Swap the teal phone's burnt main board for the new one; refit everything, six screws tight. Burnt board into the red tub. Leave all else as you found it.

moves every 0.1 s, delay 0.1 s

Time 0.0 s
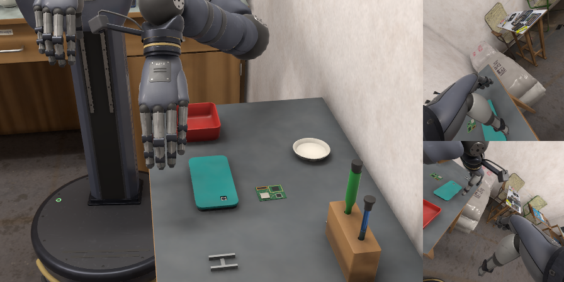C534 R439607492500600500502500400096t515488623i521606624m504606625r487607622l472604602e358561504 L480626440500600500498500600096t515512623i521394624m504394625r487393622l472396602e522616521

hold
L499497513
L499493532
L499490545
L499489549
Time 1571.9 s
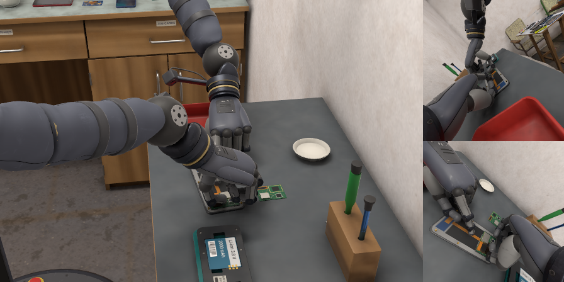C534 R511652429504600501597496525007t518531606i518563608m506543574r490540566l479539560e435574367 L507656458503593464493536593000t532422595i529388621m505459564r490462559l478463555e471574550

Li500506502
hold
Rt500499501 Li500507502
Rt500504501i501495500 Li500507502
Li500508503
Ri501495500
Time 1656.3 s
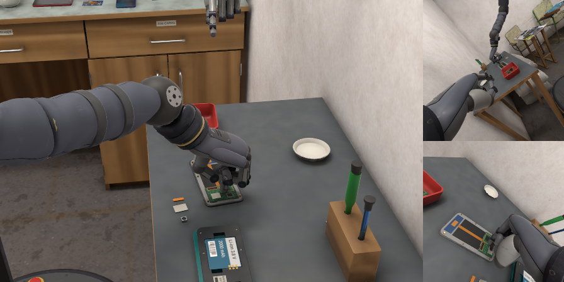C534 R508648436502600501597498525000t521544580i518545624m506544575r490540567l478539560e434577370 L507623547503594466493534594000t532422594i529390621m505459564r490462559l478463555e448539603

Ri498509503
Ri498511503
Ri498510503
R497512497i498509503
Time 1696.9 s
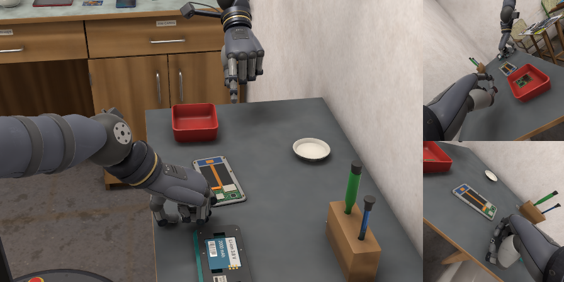C534 R492653419503600501596497526009t517530606i518564608m507544574r490540566l479539560e419570357 L516638500504594466490534593000t532422594i529390621m505459564r490462559l478463555e468555581

R500500500
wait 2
Rt500504500i500495500
hold
Rt500504500i500495500
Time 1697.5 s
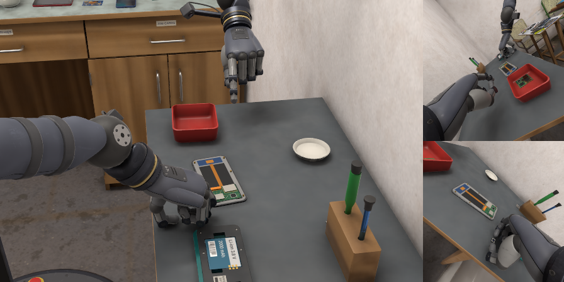C534 R492654419503600501596497526004t517533606i518561608m507544574r490540566l479539560e419570357 L516638500504594466490534593000t532422594i529390621m505459564r490462559l478463555e468555581

Ri501495500
Rt500502500i501495500
Rt500502500i501495500
Rt500499500i500499500
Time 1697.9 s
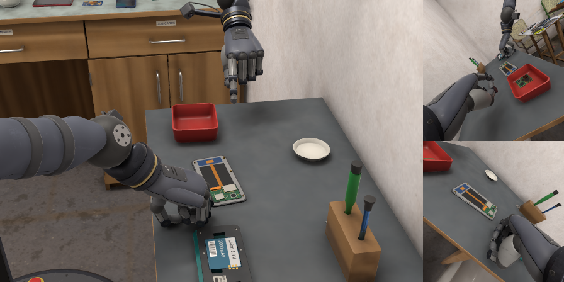C534 R492654419503600501596497526000t517535607i519556608m507544574r490540566l479539560e419570357 L516638500504594466490534593000t532422594i529390621m505459564r490462559l478463555e468555581

Rt500500499i500498499m500500499l500500499
Rt501503497i501496497m500500497r500500497l500500497
Rt501505497
Rt501506498i501495498m500500497r500500497l501500497
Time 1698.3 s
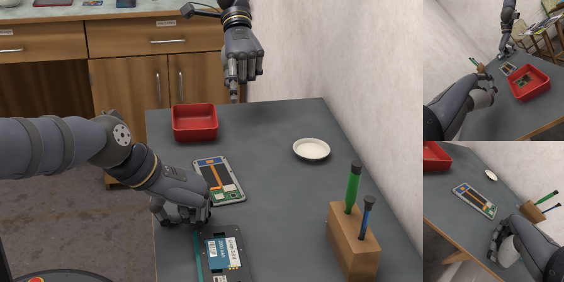C534 R492654419503600501596497526000t518535606i519555608m507544573r490540564l479539558e419570357 L516638500504594466490534593000t532422594i529390621m505459564r490462559l478463555e468555581

Rm500500497r500500497l501501498
Rm500500497r500500497l501501498
Ri500494497m500500497l500500498
Rm500500497r500500497l500500498
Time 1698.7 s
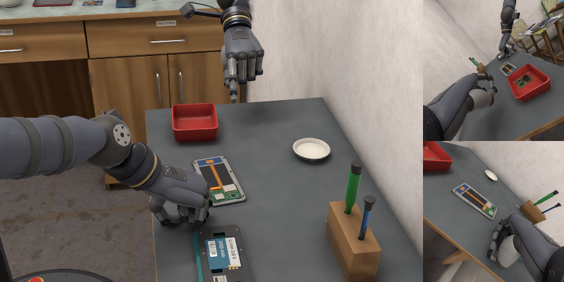C534 R492653419503600501596497526000t518535606i519555608m507544569r490540560l479540555e419570357 L516638500504594466490534593000t532422594i529390621m505459564r490462559l478463555e468555581

hold
Rm500500497r500501497l500501498
hold
Rm500500497l500501498
hold
Rm500501498r499501499l500501499
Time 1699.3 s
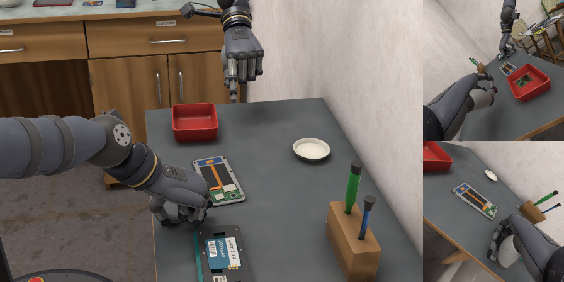C534 R492653419503600501596497526000t518535606i519555608m507544563r490541557l478541551e419570357 L516638500504594466490534593000t532422594i529390621m505459564r490462559l478463555e468555581

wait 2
R500499500r500502499
R500498500
R500497500
R500496500
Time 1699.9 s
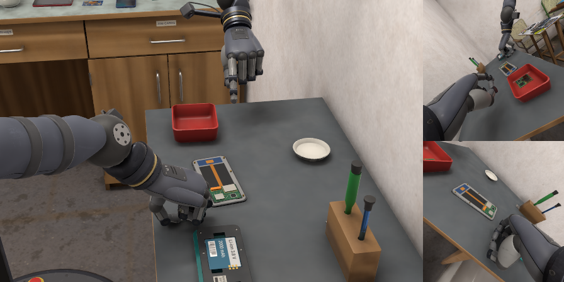C534 R492653419503600501596497526000t518535606i519555608m507545563r490543556l478542551e419570357 L516638500504594466490534593000t532422594i529390621m505459564r490462559l478463555e468555581

R500495500
R500494500
R500495500
hold
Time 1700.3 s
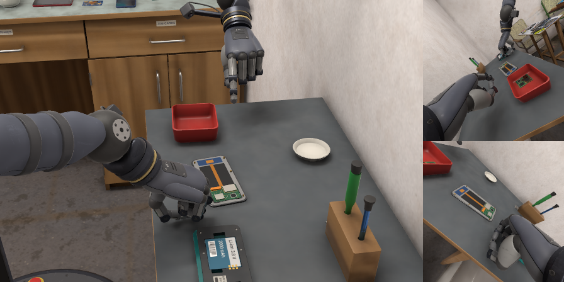C534 R492651419503600501596497526000t518535606i519555608m507545563r490543556l478542551e419569356 L516638500504594466490534593000t532422594i529390621m505459564r490462559l478463555e468555581

hold
hold
R503495502
R507491505
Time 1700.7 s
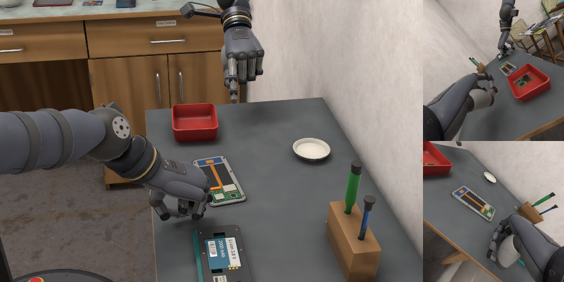C534 R492650419503600501596497526000t518535606i519555608m507545563r490543556l478542551e420569356 L516638500504594466490534593000t532422594i529390621m505459564r490462559l478463555e468555581

R514493510
R520497514
R523499517
R523500517
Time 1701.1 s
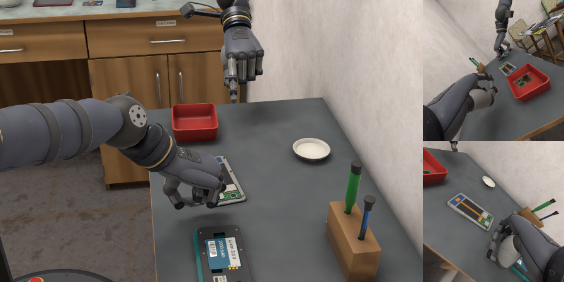C534 R500648425503600501596497526000t518535606i519555608m507545563r490543556l478542551e426571360 L516638500504594466490534593000t532422594i529390621m505459564r490462559l478463555e468555581

R523500516
R522500516e521505515
R521501515
R519502513
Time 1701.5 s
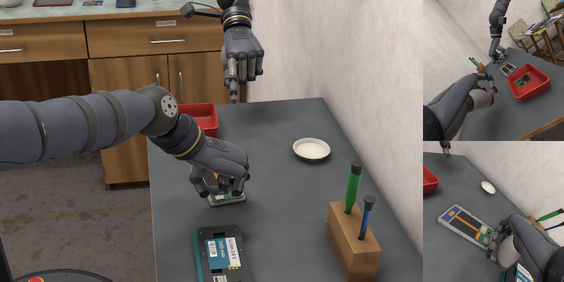C534 R508648431503600501596497526000t518535606i519555608m507545563r490543556l478542551e432574365 L516638500504594466490534593000t532422594i529390621m505459564r490462559l478463555e468555581

R512505509
R505508504
hold
R499502500
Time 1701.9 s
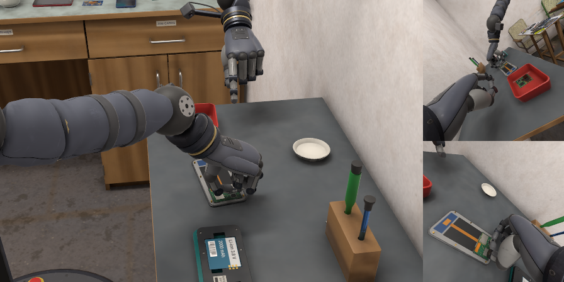C534 R513651434503600501596497526000t518535606i519555608m507545563r490543556l478542551e437576370 L516638500504594466490534593000t532422594i529390621m505459564r490462559l478463555e468555581

hold
hold
hold
R500501500
R500501499
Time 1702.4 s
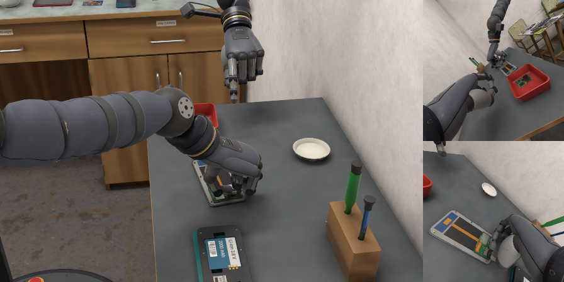C534 R513651434503600501596497526000t518535606i519555608m507545563r490543556l478542551e437576370 L516638500504594466490534593000t532422594i529390621m505459564r490462559l478463555e468555581

R499502499
hold
R500501500
hold
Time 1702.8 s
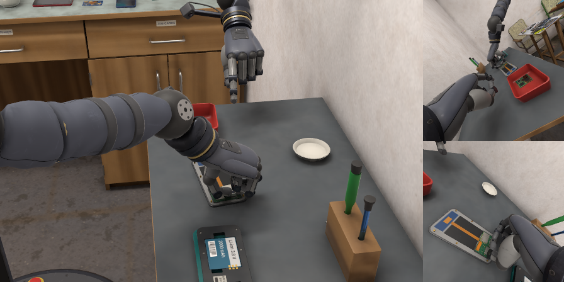C534 R513652434503600501596497526000t518535606i519555608m507545563r490543556l478542551e437576370 L516638500504594466490534593000t532422594i529390621m505459564r490462559l478463555e468555581

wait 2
R500501499
hold
R500501500
hold
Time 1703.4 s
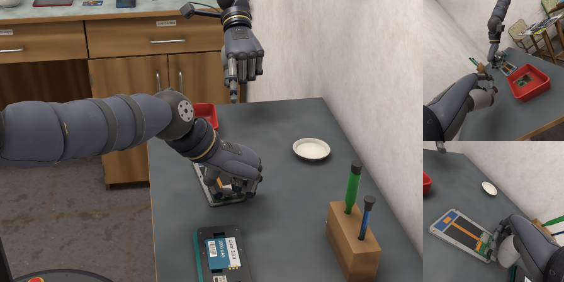C534 R513652433503600501596497526000t518535606i519555608m507545563r490543556l478542551e437576370 L516638500504594466490534593000t532422594i529390621m505459564r490462559l478463555e468555581

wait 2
Rt500503499i501497498
Rt499500500i500499500
Rt500498500i500502500
Rt500497500i499503500
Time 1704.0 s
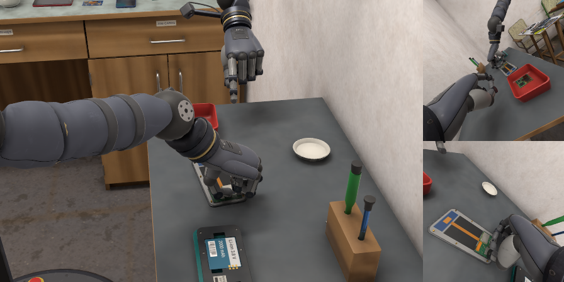C534 R513652434503600501596497526000t517535607i519555608m507545563r490543556l478542551e437576371 L516638500504594466490534593000t532422594i529390621m505459564r490462559l478463555e468555581

Rt500496500i499504500
Ri499504500m500500501
Rt501500500i499504500m500499504r500499502l500499501
Rt501501500
